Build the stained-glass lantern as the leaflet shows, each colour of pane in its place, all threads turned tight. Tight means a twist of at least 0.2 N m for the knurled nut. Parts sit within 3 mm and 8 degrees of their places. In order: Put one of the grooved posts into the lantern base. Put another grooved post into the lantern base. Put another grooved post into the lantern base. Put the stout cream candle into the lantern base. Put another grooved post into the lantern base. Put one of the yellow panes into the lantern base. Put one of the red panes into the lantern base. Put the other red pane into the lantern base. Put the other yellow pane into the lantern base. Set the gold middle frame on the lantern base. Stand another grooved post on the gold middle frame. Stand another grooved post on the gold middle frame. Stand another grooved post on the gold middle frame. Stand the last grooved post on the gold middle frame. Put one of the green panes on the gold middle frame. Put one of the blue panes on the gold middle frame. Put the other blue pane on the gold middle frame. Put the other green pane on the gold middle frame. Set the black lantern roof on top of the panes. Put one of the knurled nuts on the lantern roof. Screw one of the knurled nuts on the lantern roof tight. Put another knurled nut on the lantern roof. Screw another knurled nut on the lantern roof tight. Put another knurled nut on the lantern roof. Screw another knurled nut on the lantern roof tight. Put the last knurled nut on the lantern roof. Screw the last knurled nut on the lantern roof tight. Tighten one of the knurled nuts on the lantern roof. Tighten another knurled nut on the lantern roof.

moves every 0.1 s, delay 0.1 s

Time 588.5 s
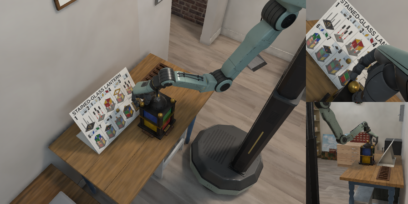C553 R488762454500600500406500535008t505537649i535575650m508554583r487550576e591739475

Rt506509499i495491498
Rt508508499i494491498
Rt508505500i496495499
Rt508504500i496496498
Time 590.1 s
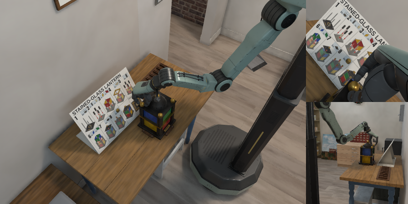C553 R488762454500600500406500535014t518533648i521579649m508554583r487550576e591739475

Rt485508500i514493500
Rt489509500i510491500
Rt497508500i504492500
Rt504509500i497492499
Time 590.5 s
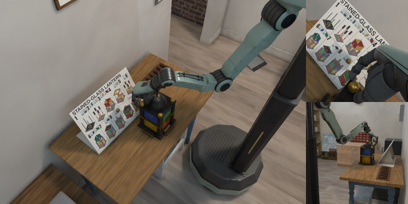C553 R488762454500600500406500535005t503539648i537573650m508554583r487550576e591739475

Rt508509499i495491498
Rt508506499i495494498
Rt508505499i496495498
Rt509504499i496496498
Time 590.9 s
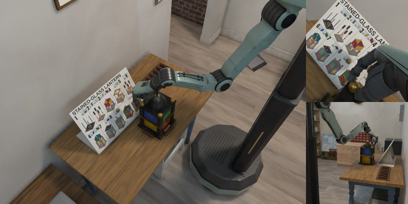C553 R488762454500600500406500535000t504544648i535568650m508554583r487550576e591739475

Rt509504499i495496498
Rt510505499i494496498
Rt511505498i493495497
Rt512506498i494494498
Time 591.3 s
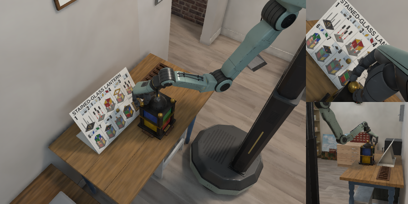C553 R488762454500600500406500535004t508540648i530572650m508554583r487550576e591739475

Rt511508497i495493497
Rt509509498i496493498
Rt504500500i497501500
Rt502497500i499504500
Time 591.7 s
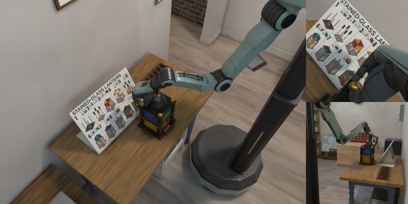C553 R488762454500600501406500535009t517537649i522575650m508554583r487550576e591739476

Rt501496499i501504499
R500500500t497498499i504503499
Rt490501500i509499500
Rt485506500i513495500
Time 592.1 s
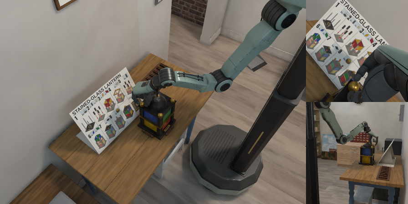C553 R488762454500600501406500535015t518533648i523579649m508554583r487550576e591739475

Rt486509500i513492500
Rt493509500i506492500
Rt501509499i499492499
Rt507509499i495491498
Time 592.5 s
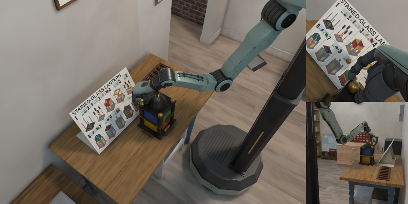C553 R488762454500600501406500535003t502541648i538572650m508554583r487550576e591739475

Rt508508499i495492498
Rt508504500i496495499
Rt509504500
Rt510503500i496496498
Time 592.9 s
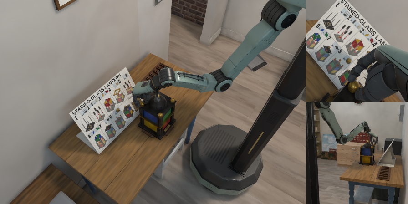C553 R488762454500600500406500535000t504544648i534569650m508554583r487550576e591739475

Rt510504499i494496498
Rt511504498i493496497
Rt512505498i494495497
Rt511507497i494494497
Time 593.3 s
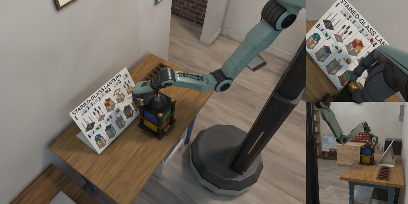C553 R488762454500600500406500535005t509539648i529573650m508554583r487550576e591739475

Rt510508498i495493498
Rt508509498
Rt504498500i499502500
Rt502496500i500505500
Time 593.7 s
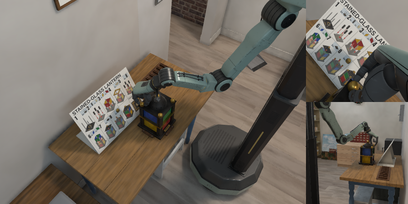C553 R488762454500600501406500535009t517537648i521575650m508554583r487550576e591740476

Rt499496500i502504500
Rt493499500i507501500
Rt487504500i513496500
Rt485508500i514493500
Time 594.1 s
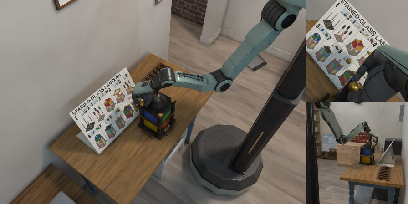C553 R488762454500600500406500535015t516533648i524580650m508554583r487550576e591739475

Rt490509500i509492500
Rt498509499i502492499
Rt505509499i496491498
Rt508509499i494491498
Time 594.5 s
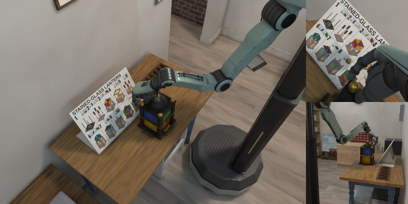C553 R488762454500600500406500535001t502542649i538570650m508554583r487550576e591739475

R500500500t508505500i495495499
Rt508504500
Rt509504499i496496498
Rt510504499i495496498
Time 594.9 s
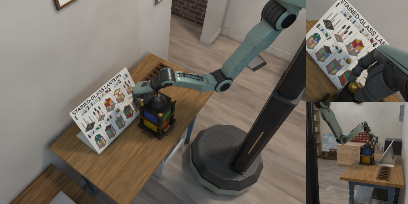C553 R488762454500600500406500535000t505543649i533569650m508554583r487550576e591739475

Rt511504498i494496497
Rt512505498i494495497
Rt511507498i494494498
Rt510508498i495493498
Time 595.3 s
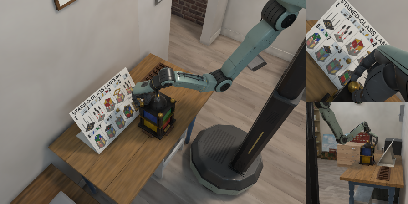C553 R488762454500600500406500535006t511538648i528574650m508554583r487550576e591739475

Rt509509498
Rt504499499i498501499
Rt502496499i499504499
Ri500504500
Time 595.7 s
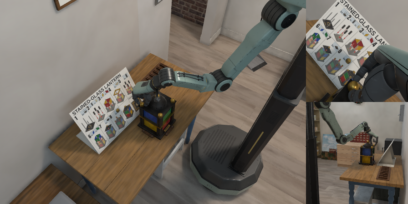C553 R488762454500600501406500535010t518536649i521576650m508554583r487550576e591740476

Rt496498500i504502500
Rt489502500i510499500
Rt485506500i514494500
Rt487509500i512492500
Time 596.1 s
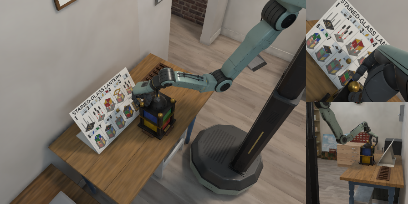C553 R488762454500600501406500535014t513533648i526579650m508554583r487550576e591739475

Rt495509500i505492500
Rt503509500i498492499
Rt508509499i495491498
Rt509506500
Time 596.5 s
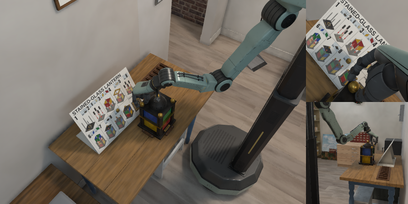C553 R488762454500600501406500535000t503543648i536569650m508554583r487550576e591739475

Rt508505500i496495499
Rt509504499i496495498
Rt509504499i495496498
Rt510504498i494496497
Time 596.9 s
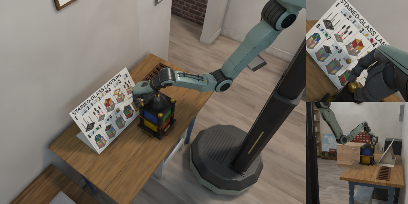C553 R488762454500600500406500535000t506543649i534570650m508554583r487550576e591739475

Rt511505498i493496497
Rt511506498i493495497
Rt511507498i495494498
Rt509508498i496493498
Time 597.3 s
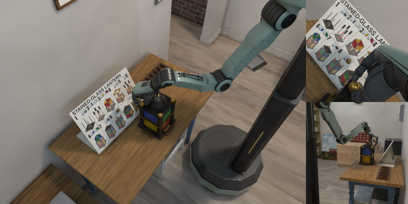C553 R488762454500600500406500535007t512538648i526574650m508554583r487550576e591740475

Rt505500500i497500500
Rt503498500i499503500
Rt502496500i500504500
Rt498497500i502503500
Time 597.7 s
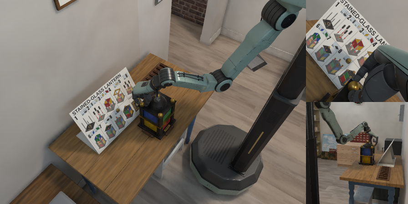C553 R488762454500600500406500535011t518535649i521577650m508554583r487550576e591739475

Rt491500500i508500500
Rt486505500i513496500
Rt486509500i514492500
Rt492509499i508492499
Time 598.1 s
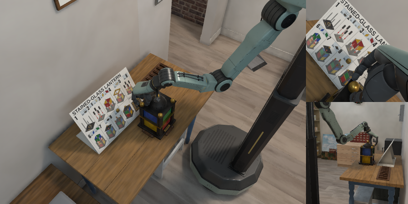C553 R488762454500600500406500535013t510534649i530578650m508554583r487550576e591739475

Rt500509499i501492499
Rt506509499i495491498
Rt508508499i494491498
Rt508504500i496495499
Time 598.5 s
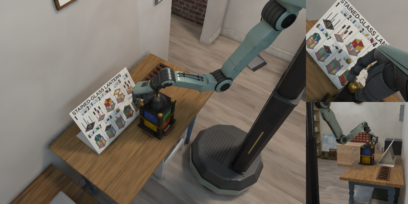C553 R488762454500600501406500535000t504545648i536568649m508554583r487550576e591739475

Ri496496498
Rt509503500i496496498
Rt510503499i495496498
Rt511504498i494496497
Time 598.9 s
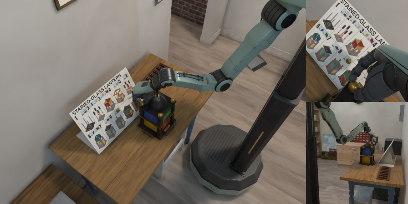C553 R488762454500600500406500535000t507543649i533570650m508554583r487550576e591739475

Rt511505498i493495498
Rt511506498i494494498
Rt510508498i495493498
hold
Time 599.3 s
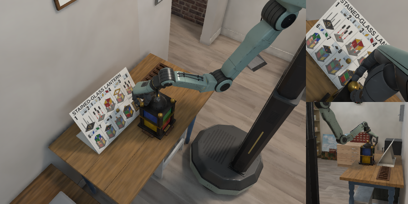C553 R488762454500600501406500535008t514538649i525575650m508554583r487550576e591739475

Rt503499499i498502499
Rt501496499i499505499
Ri501504500
R500500500t494498500i506502500
